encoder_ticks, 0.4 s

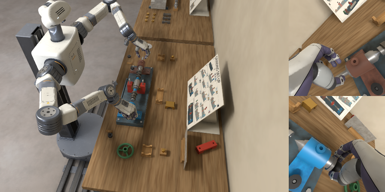R joints 113 66 -121 129 -127 64 -107, 490 -260 97, 0 -5 -100, 100 0 0, 25, tips 16 26 124, 23 67 125, 7 65 125, -10 42 56, -22 42 51. L joints 113 65 -113 129 60 -69 69, 493 249 137, 0 5 -100, -100 1 0, 30, tips 15 -24 124, 24 -70 125, 6 -69 125, -10 -40 66, -21 -39 59. Torso joints 637. Base. Camera 691 -1041 1145, -10 67 -74, 99 14 0
3336,2793,666,3521,606,2779,835,25,16,26,124,23,67,125,7,65,125,-10,42,56,-22,42,51,3331,2789,765,3518,2733,1258,2836,30,15,-24,124,24,-70,125,6,-69,125,-10,-40,66,-21,-39,59,637,0,0,2048

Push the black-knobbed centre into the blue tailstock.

3331,2772,674,3524,606,2790,857,10,16,45,120,22,59,123,6,57,122,-11,43,56,-22,42,51,3331,2791,765,3519,2732,1259,2836,30,15,-24,124,23,-70,125,6,-69,125,-10,-40,66,-21,-39,59,637,0,0,2048
